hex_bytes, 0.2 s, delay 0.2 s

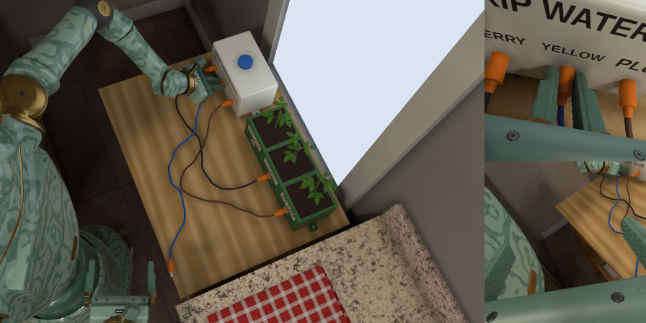R -155 1114 185, -7 30 95, 99 16 2, 110. L 54 1411 804, 73 59 34, 41 1 -91, 15. Base. Camera 1460, 8 93 36, 100 -9 0

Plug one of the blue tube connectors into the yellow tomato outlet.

80080080080080080000081B80380F8057F67FDC177FE7FF803
